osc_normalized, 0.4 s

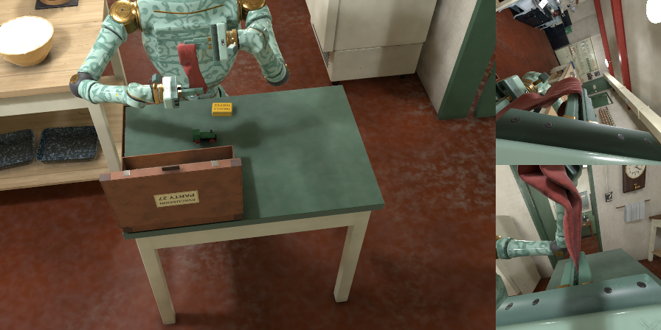R 507 12 306, -1 100 0, 100 1 0, 4. L 500 -8 486, 0 -100 0, -54 0 84, 4. Base. Camera 1883 31 1542, -64 6 -77, 12 99 -2

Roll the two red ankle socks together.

[-0.001, 0.001, 0.053, 0.000, 0.000, 0.000, 1.00, -0.004, 0.002, 0.001, 0.002, -0.688, 0.000, 1.00, 0.000, 0.000, 0.000]
